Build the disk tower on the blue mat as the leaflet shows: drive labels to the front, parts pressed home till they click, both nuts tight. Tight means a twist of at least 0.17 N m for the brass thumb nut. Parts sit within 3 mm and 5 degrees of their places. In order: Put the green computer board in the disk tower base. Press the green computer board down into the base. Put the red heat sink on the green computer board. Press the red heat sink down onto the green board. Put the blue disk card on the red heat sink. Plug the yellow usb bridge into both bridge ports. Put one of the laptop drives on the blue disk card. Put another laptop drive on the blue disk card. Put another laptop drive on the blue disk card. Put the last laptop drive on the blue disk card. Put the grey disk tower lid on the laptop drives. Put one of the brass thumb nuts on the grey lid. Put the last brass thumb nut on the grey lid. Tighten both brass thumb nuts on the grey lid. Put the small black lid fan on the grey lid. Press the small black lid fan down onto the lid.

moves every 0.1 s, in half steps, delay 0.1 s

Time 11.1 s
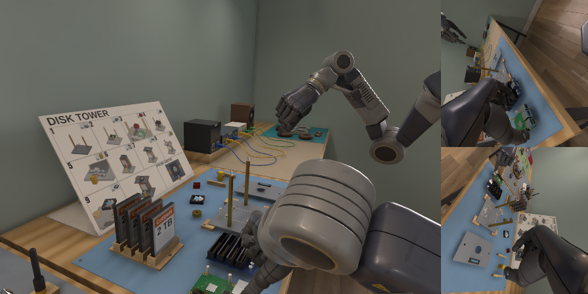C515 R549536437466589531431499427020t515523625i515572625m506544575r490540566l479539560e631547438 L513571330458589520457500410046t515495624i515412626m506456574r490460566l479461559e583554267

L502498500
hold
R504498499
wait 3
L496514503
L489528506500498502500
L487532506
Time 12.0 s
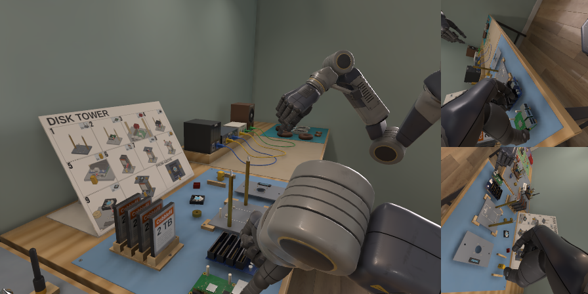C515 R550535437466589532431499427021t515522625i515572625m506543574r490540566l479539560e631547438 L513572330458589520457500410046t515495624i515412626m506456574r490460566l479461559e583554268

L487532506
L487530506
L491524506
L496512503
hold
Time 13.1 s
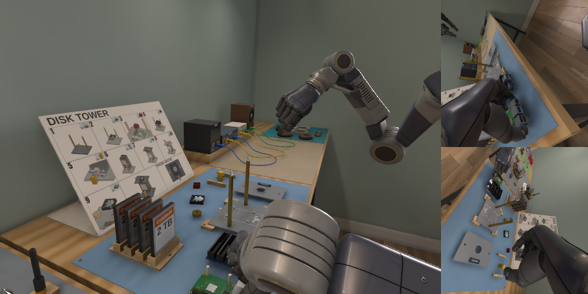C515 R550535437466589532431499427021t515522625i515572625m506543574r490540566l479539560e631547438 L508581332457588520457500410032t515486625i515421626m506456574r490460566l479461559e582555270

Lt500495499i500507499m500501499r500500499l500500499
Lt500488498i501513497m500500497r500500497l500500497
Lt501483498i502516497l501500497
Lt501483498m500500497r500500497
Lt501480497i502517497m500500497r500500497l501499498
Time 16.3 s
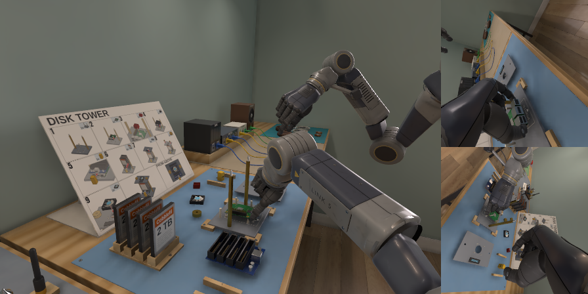C515 R550535437466589532431499427021t515522625i515572625m506543574r490540566l479539560e631547438 L525577392458588520457500410031t515486624i516423625m506455563r490457556l478458551e557551290

L499498496
hold
hold
hold
L502500500501498504500
L504500501501496506500
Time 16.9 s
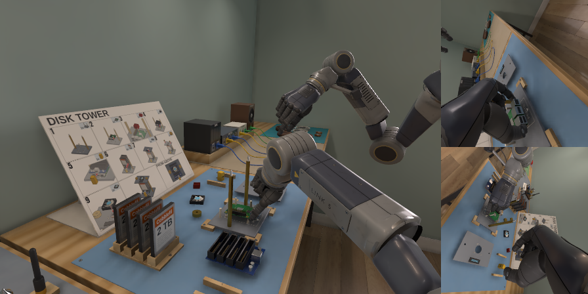C515 R550535437466589532431499427021t515522625i515572625m506543574r490540566l479539560e631547438 L525577392458588520457500410031t515486624i516423625m506455563r490457556l478458551e557551290

L506500501503498506500
L506502501503498506500t502482497
L502510500
L502514498
L502510498
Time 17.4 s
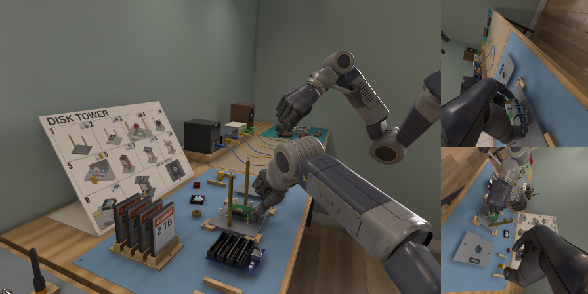C515 R550535437466589532431499427021t515522625i515572625m506543574r490540566l479539560e631547438 L525579392454586521459500409031t516486624i516423625m506455563r490457556l478458551e561553290

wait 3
Lt500491499i500509499
Lt501500500i500501500
Lt500501500i500499500
Lt500502500i500497500
L500500498t500503500i500496500
Lt500506500i500494500m500501503r500501502l500501501
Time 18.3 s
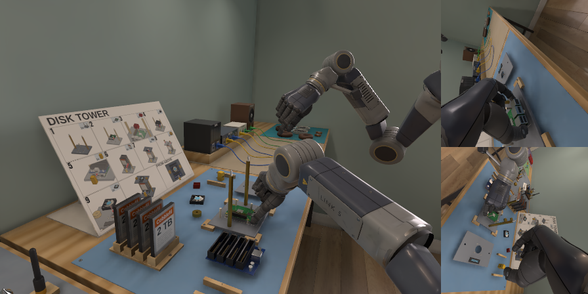C515 R550535437466589532431499427021t515522625i515572625m506543574r490540566l479539560e631547438 L525580392454586521459500409035t516488624i515421625m506455563r490457556l478458551e561554290

Lt499504500m500501507r500502506l501503503
Lt499502500m500502507r500501504l500501504
Lm500501507r500501503l500501503
Lt500499500r500501505l500499504
L502488500m500500503
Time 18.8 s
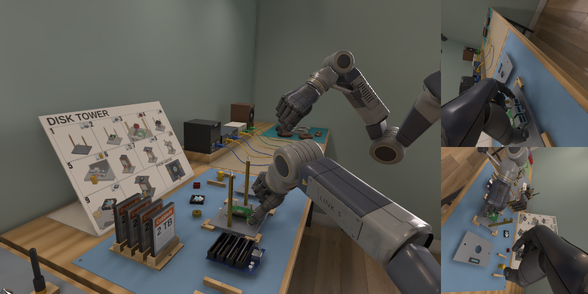C515 R550535437466589532431499427021t515522625i515572625m506543574r490540566l479539560e631547438 L525580392454586521459500409041t515492624i515415625m506457571r490459560l478460555e561554289

L502468500r500500504
L498462500t500492500i500509500l501501503
L494474501500502498500t500488500i500512500
L490486502t500489500i500512500
L489494504502500498500t500490500i500512500
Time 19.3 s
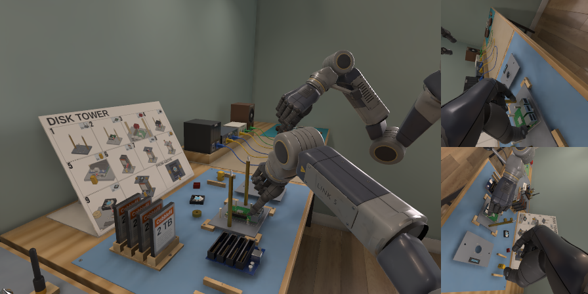C515 R550535437466589532431499427021t515522625i515572625m506543574r490540566l479539560e631547438 L524574393454586521458500409030t515485624i515423625m506457574r490460566l479461559e557552290

L487496504502500498500t500491500i500512500
L487498504502502498500t500491500i500508500
L489498504t500490500i500506500
L489498504502502498500t500498499i500505499l500500499
L489498504t500494498i501511497m500500498r500500498l500500498
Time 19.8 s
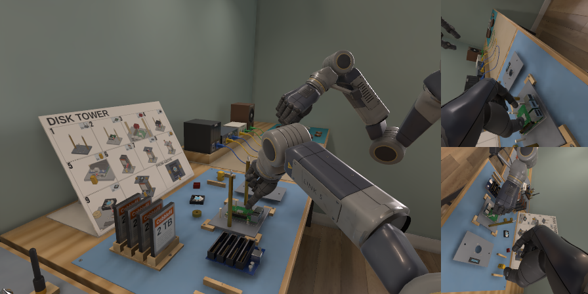C515 R550535437466589532431499427021t515522625i515572625m506543574r490540566l479539560e631547438 L521573394456587522457501410008t515471624i515437626m506457574r490460566l479461560e554550291

L487498504t499500500i500501500m500499501r499500500l500501500
L487498504500502498500t500494499i500504499m500499500r499500500l500500499
L487498504t501489497i501508497m500500497r500500498l500499498
L487498504502502498500t500501500i500498500m500500501r500500501l500500501
L489498504t500504502i499493502
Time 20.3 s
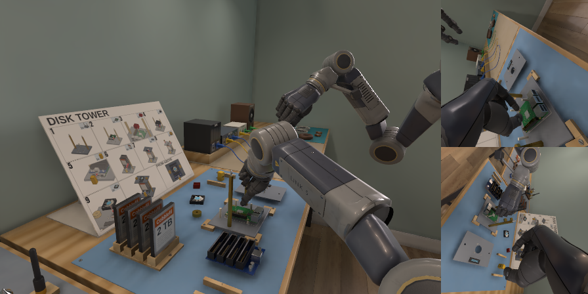C515 R550535437466589532431499427021t515522625i515572625m506543574r490540566l479539560e631547438 L517573396458588523456502410000t516461622i517448623m507456572r490460564l479460558e549547293

L492498503m500500502
hold
L500510498e495498497
L502530498
L502540498
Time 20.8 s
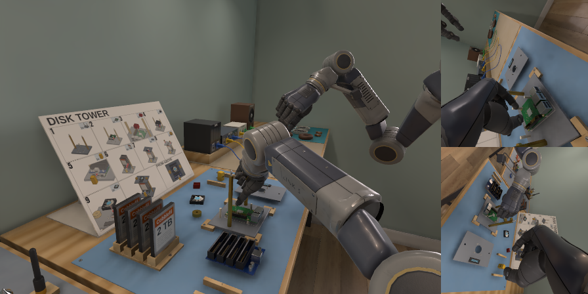C515 R550535437466589532431499427021t515522625i515572625m506543574r490540566l479539560e631547439 L515574397459588523456503410003t515467625i516440625m507456574r490460566l478461560e549547293

L502536498
L502532498
L501534496
L499540496
Lt503503501
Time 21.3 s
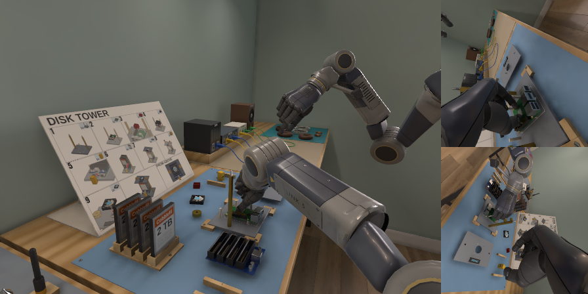C515 R550535437466588532431499427021t515522625i515572625m506543574r490540566l479539560e631547438 L515580397458587525456504410001t513465624i516441625m507456574r490460566l478461560e551548293

Li500499501
hold
Lt504504501i500498501
R486506500500504500500 L497526496t505507501i500495501
R468518502498510498500 L497504496t505508501i499494501
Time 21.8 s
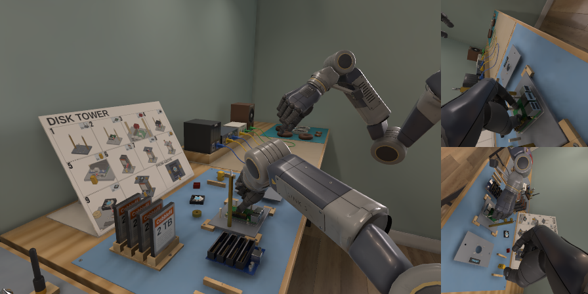C515 R550535437466588532431499428021t515522625i515572625m506543574r490540566l479539560e631547438 L515580397458587526456505410001t513465624i516441625m507456574r490460566l478461560e551549293

R445532502495518497500 L499474492i499493500
R427542503494526499500 L500440486t505510502i499493501
R419546500494528499500 L504424463500500500500i500499500
R416548499494530499500 L512436431t498501500i500502500
R413550501494530499500 L509448413500498500500t497496499e521502447
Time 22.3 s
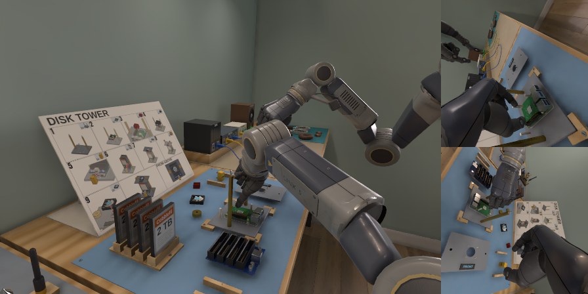C515 R534545438474591533419498441021t515522625i515572625m506543574r490540566l479539560e625547436 L515570394459588524455503411013t518474625i515434626m507456574r490460566l478461560e549547291

R411552504492530499500 L498452409
R412554506492532499500 L488452411498494498500
R410554506494532499500 L478452412498490498500
R409552504494530501500 L472450414498488500500
R411552504494530501500 L470450414498486500500
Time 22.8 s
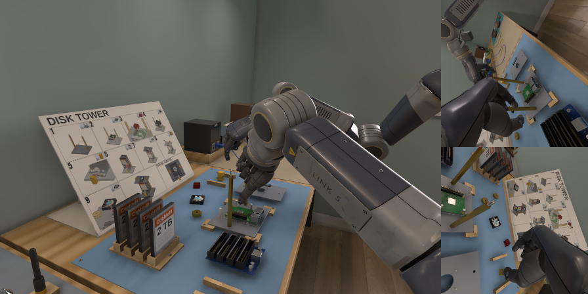C515 R508561440487594532405497470021t515522625i515572625m506543574r490540566l479539560e608543433 L512555368458588521461503408008t516470624i515437626m507457574r490460566l478461560e555547276

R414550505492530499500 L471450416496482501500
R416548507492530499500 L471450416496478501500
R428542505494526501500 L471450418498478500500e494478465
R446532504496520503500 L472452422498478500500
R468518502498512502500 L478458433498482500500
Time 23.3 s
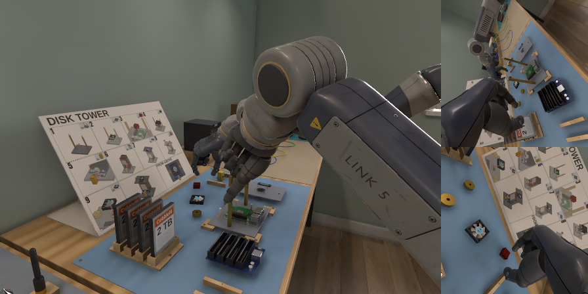C515 R488574441496596528400498493021t515522625i515572625m506543574r490540566l479539560e593535428 L504543347455588512476501403008t516470624i515437626m507457574r490460566l478461560e556544269

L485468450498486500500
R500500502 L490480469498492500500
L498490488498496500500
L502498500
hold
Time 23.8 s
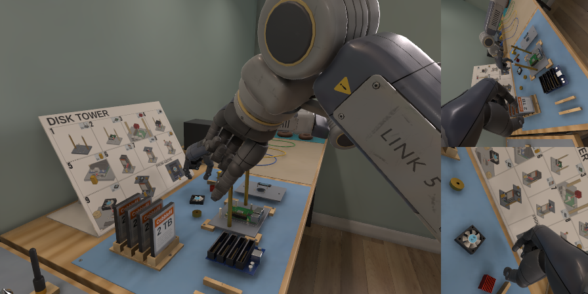C515 R483576441497596528400497499021t515522625i515572625m506543574r490540566l479539560e589532426 L500536334453588506487500401008t516470624i515437626m507457574r490460566l478461560e555540264

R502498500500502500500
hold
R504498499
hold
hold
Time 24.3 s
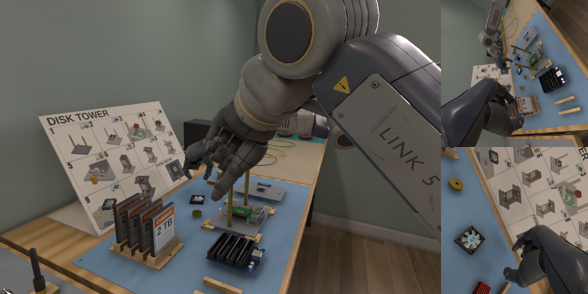C515 R483576441497596528400497500021t515522625i515572625m506543574r490540566l479539560e589532426 L500536334453588506487500401008t516470624i515437626m507457574r490460566l478461560e555540264

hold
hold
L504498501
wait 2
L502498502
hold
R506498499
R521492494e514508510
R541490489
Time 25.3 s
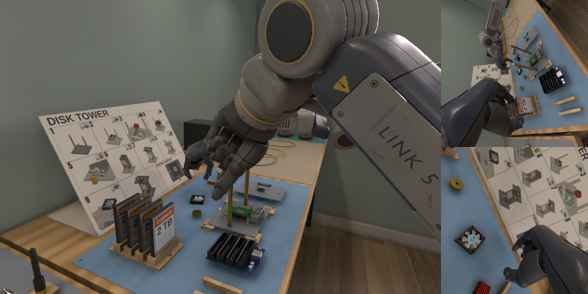C515 R483576441497596528400497500021t515522625i515572625m506543574r490540566l479539560e589532426 L500536335454588506487500401008t516470624i515437626m507457574r490460566l478461560e554540264

R558492482500502500500
R569500476
R561504479500502500500
R544506486
R523504492
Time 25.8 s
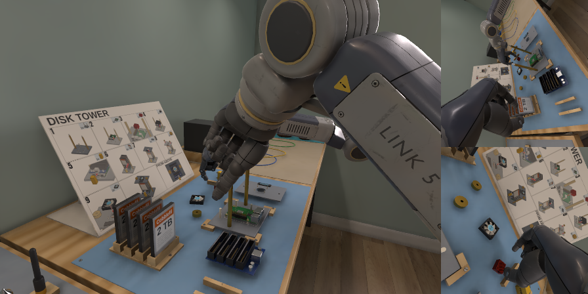C515 R498575436497596528400496501021t515522625i515572625m506543574r490540566l479539560e602542427 L500535335453588506487500401008t516470624i515437626m507457574r490460566l478461560e555540264

R508502499
hold
hold
R499514506
R498530511
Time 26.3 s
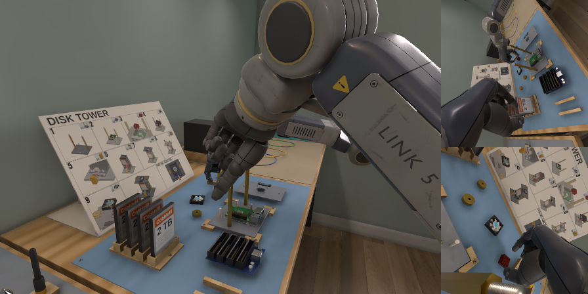C515 R500576435497596528400497501021t515522625i515572625m506543574r490540566l479539560e604544427 L500536335454588506487500401008t516470624i515437626m507457574r490460566l478461560e554540264

R498536511
R499530508
R501516506
hold
hold
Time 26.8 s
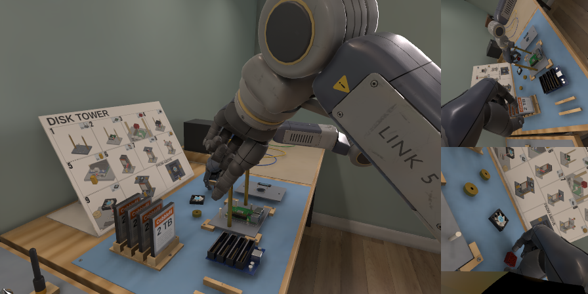C515 R499584438497596528400497501021t515522625i515572625m506543574r490540566l479539560e604545426 L500536335453588506487500401008t516470624i515437626m507457574r490460566l478461560e554540264

Rt500505500i500496500
Rt500513500i500488500
R502500500
Rt500503500i500495500
Rt501505498i501495498m500500499r500500499l500500499
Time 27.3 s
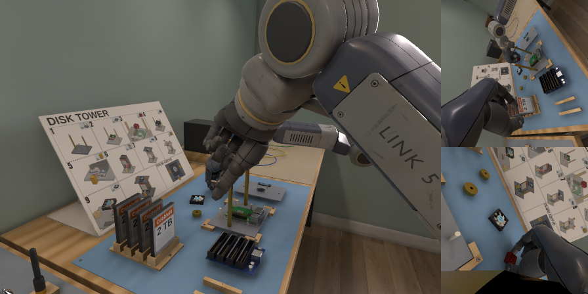C515 R499583438497596528400497501008t514530625i515564626m506543574r490540566l479539560e604545426 L500536335453588506487500401008t516470624i515437626m507457574r490460566l478461560e554540264

Rt502512496i502488496m500500497r500500497l500500497
Rt502517494i503484494l501500497
Rm500500497r500500497
Rt501517495i502484495m500500497r500500497l501501497
Rm500500497
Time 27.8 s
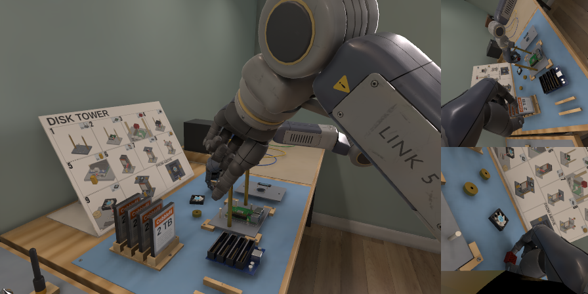C515 R499584437497596528400497501007t515531624i516563625m507544571r490540563l479539557e604545426 L500536335454588506487500401008t516470624i515437626m507457574r490460566l478461560e554540264

Rt502517495m500500497r500500497l500500498
R504494499m500500497r500500497l500500498
R504480489500504500500
R506462475500512500500i503483494m500500497r499501497l500501498
R509446450500520500500
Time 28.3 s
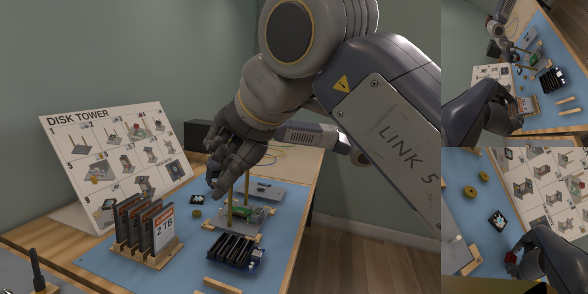C515 R500581436498596528400497503007t515532624i515563625m507544567r491540559l479540553e604545426 L500536335453588506487500401008t516470624i515437626m507457574r490460566l478461560e554540264

R514440428500528500500m500500497l500501499
R515438416500530500500e466488478
R519440411500528500500m500501498r500501499l500501499
R531460409500518500500
R541486409
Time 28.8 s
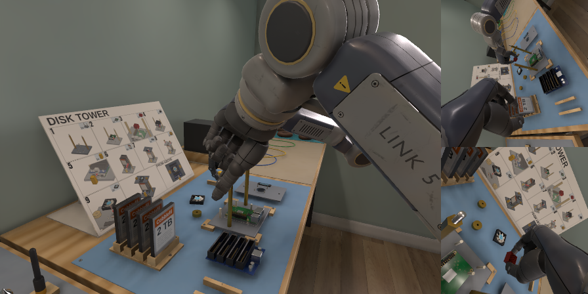C515 R504565415504596527404496527007t515531624i515563625m507544563r490541557l478541551e597543420 L500536335454588506487500401008t516470624i515437626m507457574r490460566l478461560e554540264

R543524421500510498500r500502499
R542552438500518498500
R531556458500520500500
R522544474500516500500 L502500502
R512522488500510498500
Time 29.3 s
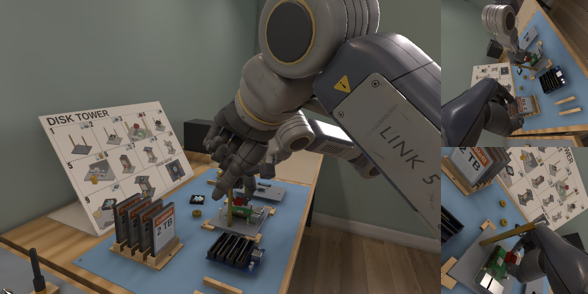C515 R514575397508596526409497541007t515531624i515563625m507545562r490543556l478542551e600548411 L500536335454588506487500401008t516470624i515437626m507457574r490460566l478461560e554540264

R506506497
hold
hold
R500500502
R498502502
R500506502
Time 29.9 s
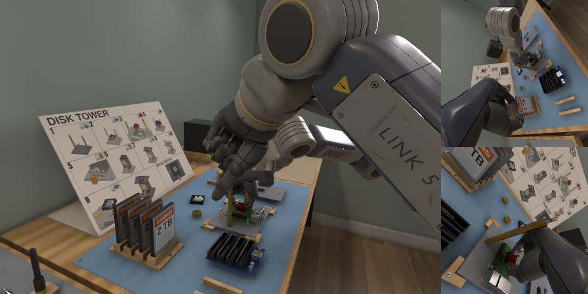C515 R514577397509596526409497542007t515531624i515563625m507545562r490543556l478542551e599548410 L500536335453588506487500401008t516470624i515437626m507457574r490460566l478461560e555540264

R502510500
R502508500
hold
hold
hold
Rt501509498i501491498
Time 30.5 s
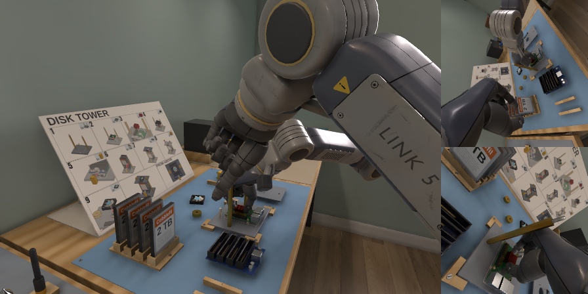C515 R514578397509596526409497542007t515531624i515563625m507545562r490543556l478542551e600548410 L500536335454588506487500401008t516470624i515437626m507457574r490460566l478461560e555540264

Rt500499500i500499500
Rt500499500i500501500
Rt500497500i500502500
Rt500497500i500503500
Rt500495500i500505500m500499503r500499502l500499501
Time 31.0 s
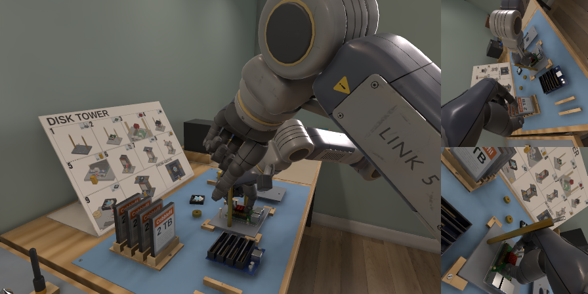C515 R514578397509596526409497542012t515529624i515565626m507545562r490543556l478542551e600548410 L500536335454588506487500401008t516470624i515437626m507457574r490460566l478461560e555540264

Ri500503500m500499507r500496503l501497503
Rm500498507r500499505l501498505
Rm499500506r500499503l500499503
Rm500500502r500501505l500500502
R499492504m500500502l500501503
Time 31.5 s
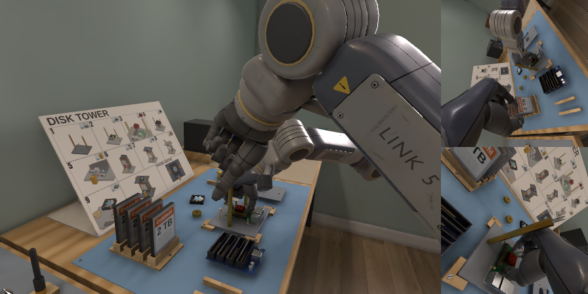C515 R514578397509596526409497542017t514524624i515569626m506543571r490541561l478539555e600548410 L500536335454588506487500401008t516470624i515437626m507457574r490460566l478461560e555540264

R491478508498500500500m500500502r500501503
R482476511498502498500r500500502l500500503
R476488514497502496500m500500502
R482504511m500501502
R493516505500500498500r500499501l501500501
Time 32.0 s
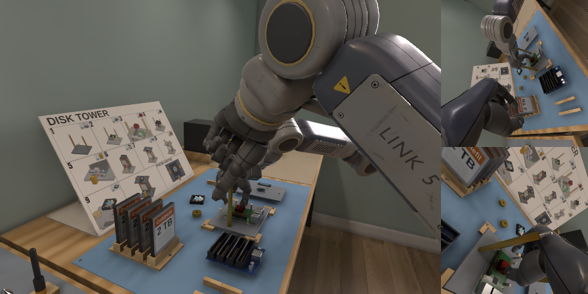C515 R509575399511596524410500543017t514524624i515569626m507543573r490541565l478539559e596546410 L500536335453588506487500401008t516470624i515437626m507457574r490460566l478461560e555540264

R500524502t501500500
R505532503
R505534505t504502500
R505534507t506502501
Rt508502501
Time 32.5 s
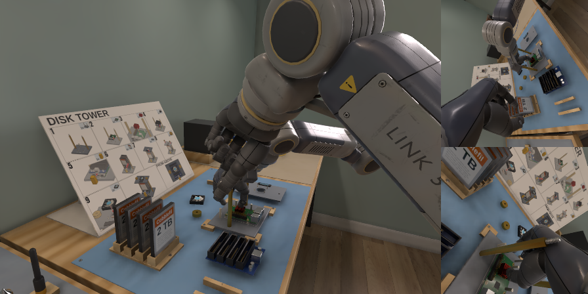C515 R508576398512596524410500543019t509523623i515569626m507544574r490540566l479539560e594544410 L500536334453588506487500401008t516470624i515437626m507457574r490460566l478461560e555540264

Rt509503501
Rt511504501
Lt499501500i500498500m500500501
Rt512504501 Lt499509502i500488502m499499512
Rt513505501 Lt499524502i502474502m498490532
Rt514505501 Lt500535500i505466499m497463546
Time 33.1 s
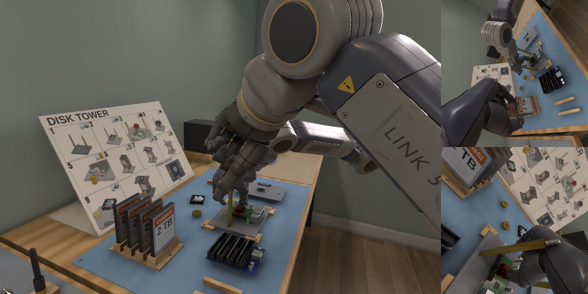C515 R508576398513596524410501543019t510523624i515569626m506544574r490540566l479539560e594544410 L500536335453588506487500401017t515475625i515429627m506457582r490460566l478461560e554540264

Lt501532497i505472497m500442536
Rt515506500 Li507483496m502453516
Li504493498m503471502
Rt516506500 Lt500503499
Li501499500m500495500
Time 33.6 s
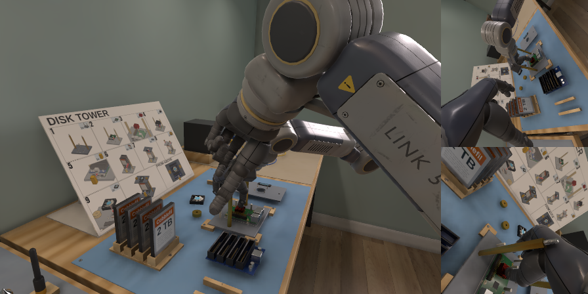C515 R508576399513596524410501543018t512523625i515569626m507544574r490540566l479539560e594544410 L501535335453588506487500401096t515511623i523394624m506396625r490460566l478461560e554540264

R507522505t517504500i500503500
R507500505t517504499e508504509
R509474506503494504500e507502515 L503510508500502500500t500494501i500507501m500505500
R518446507503484504500t511502499e512502520 L513528518500508500500i500505501
R528432509505476503500t493497500 L527548528500514498500i500504501m500505500
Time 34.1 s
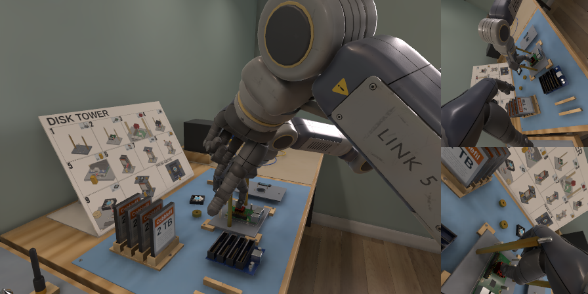C515 R509574400513596525409502541017t527526624i515572626m506544574r490540566l479539560e594544412 L500537336454588506487500401096t515511623i524396625m506395625r490460566l478461560e555541265

R533434512507468503500t488496501 L536566540500518498500i500501500m500503500
R531440517506464501500t489496500 L537580548498520498500
R531442517506464499500t494498500 L537586550497520496500e537530524
R531442517506464499500 L537586550499520496500e534526522
R531442515506464499500 L535582547499520496500
